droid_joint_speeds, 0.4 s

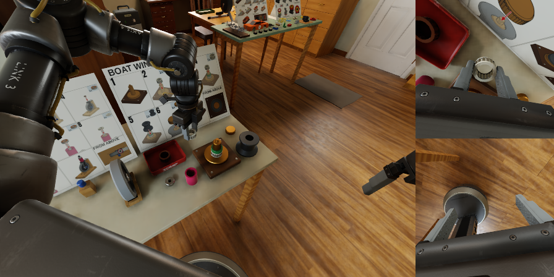R joints 127 52 -107 134 -84 25 170, 392 -324 939, 0 0 -100, 0 -100 0, 110. L joints 114 27 -121 105 -65 15 62, 521 220 835, 0 0 -100, 97 -24 0, 40. Torso joints 594. Base. Head 18 48. Camera 126 25 1288, 64 21 -74, 31 -95 0

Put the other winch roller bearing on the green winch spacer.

[-0.01, 0.00, 0.00, -0.01, 0.00, -0.01, -0.01, 0.00, 0.30, -0.13, 0.20, 0.04, -0.17, 0.34, 0.18, 0.99, 0.002, 0.000, 0.000, 0.000, 0.00, 0.00]
